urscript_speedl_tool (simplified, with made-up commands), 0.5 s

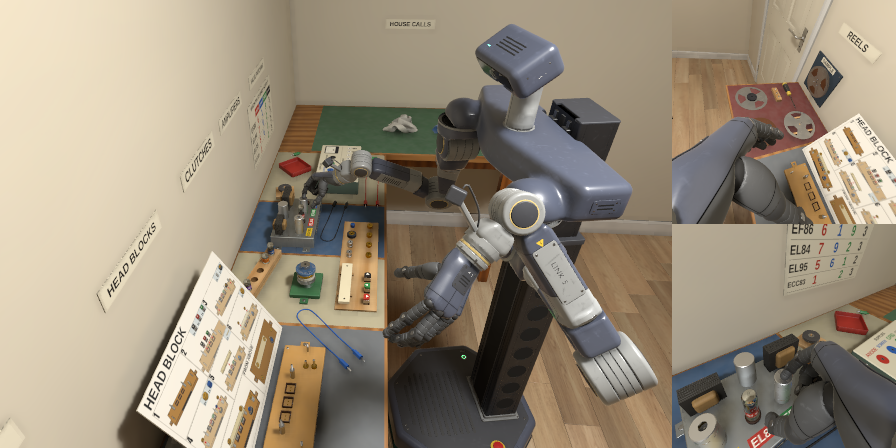R -97 863 1311, -49 84 -25, -52 -5 85, 27, tips 15 18 124, 17 78 125, 6 43 74, -10 40 66, -21 39 60. L 95 555 536, -70 65 31, 20 -24 95, 96, tips 15 12 123, 21 -106 124, 4 -106 125, -13 -107 122, -28 -104 102. Base. Camera 972, 0 59 81, 100 1 0

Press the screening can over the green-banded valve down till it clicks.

right: speedl(in_tool([0.040, 0.000, -0.066, 0.00, 0.00, 0.00]), a=5)
right: rq_move(229)
right: set_thumb([0.000, 0.019, -0.003])
right: set_index([0.003, -0.027, -0.003])
right: set_middle([0.000, 0.000, -0.010])
right: set_ring([0.000, 0.001, -0.009])
right: set_little([0.001, 0.001, -0.010])
left: speedl(in_tool([0.002, 0.001, 0.003, 0.00, 0.00, 0.00]), a=5)
left: rq_move(0)
left: set_thumb([0.000, 0.000, 0.000])
left: set_index([0.000, 0.000, 0.000])
left: set_middle([0.000, 0.000, 0.000])
left: set_ring([0.000, 0.000, 0.000])
left: set_little([0.000, 0.000, 0.000])
set_base([0.000, 0.000, 0.000])
